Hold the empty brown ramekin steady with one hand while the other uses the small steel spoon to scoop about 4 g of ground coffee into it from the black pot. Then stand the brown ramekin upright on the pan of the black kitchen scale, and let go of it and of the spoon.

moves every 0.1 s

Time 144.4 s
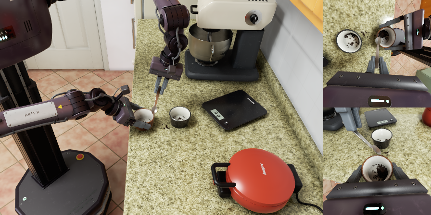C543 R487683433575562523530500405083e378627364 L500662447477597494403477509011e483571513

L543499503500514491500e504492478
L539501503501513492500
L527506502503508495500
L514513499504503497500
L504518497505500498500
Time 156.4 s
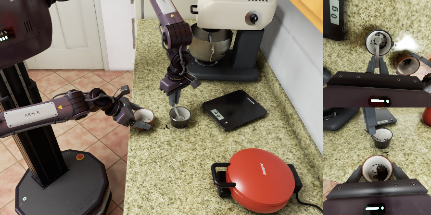C543 R487683433575562523530500405083e378627364 L513674444499600502423501437011e485576505

L502502495494500495500
L502501496495500496500
L499501499494500495500
L497501502492500493500
L496499504489500491500
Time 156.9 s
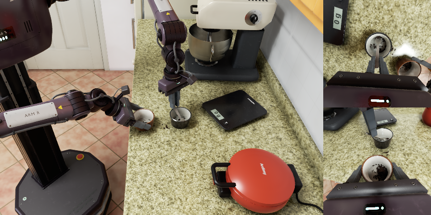C543 R487683433575562523530500405083e378627364 L514676443509599490423501436011e483578514

L495498504486501489500
L495498503486501488500
L496499502486500489500
L496500502486500489500
L496499502486500489500
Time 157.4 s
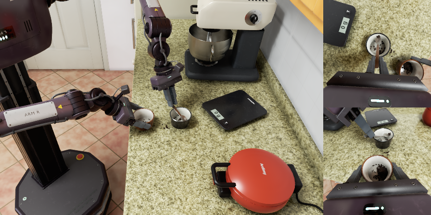C543 R487683433575562523530500405083e378627364 L512676444529589465422500437011e473581535

L495496503487501490500
L494493505489503491500
L490493506494507495500
L486494507498512498500
L485497506499516500500
